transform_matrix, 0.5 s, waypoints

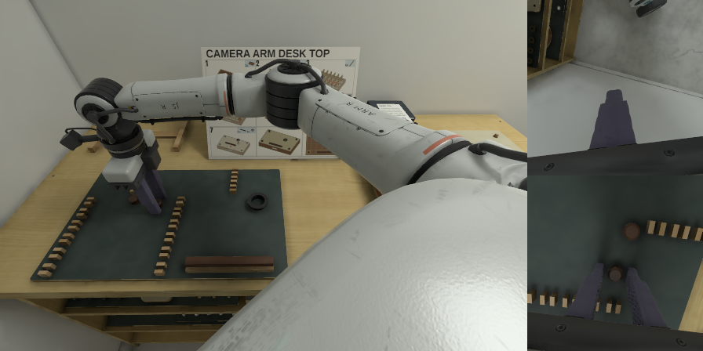R 554 -92 24, 1 0 -100, 75 -66 0, 34. L 336 368 160, 0 0 -100, -95 31 0, 0. Base. Head -42 46. Camera 130 -54 467, 52 -46 -72, -67 -74 0
right matrix: 0.665 0.747 0.006 0.554 0.747 -0.665 0.001 -0.092 0.005 0.004 -1.000 0.024; gripper: 0.034
left matrix: -0.305 -0.952 0.001 0.336 -0.952 0.305 0.003 0.368 -0.003 0.000 -1.000 0.160; gripper: 0.000
base: 0.000 0.000 0.000
head: -0.733 0.803

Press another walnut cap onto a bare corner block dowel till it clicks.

right matrix: 0.663 0.749 0.004 0.554 0.749 -0.663 0.003 -0.092 0.005 0.001 -1.000 0.039; gripper: 0.000
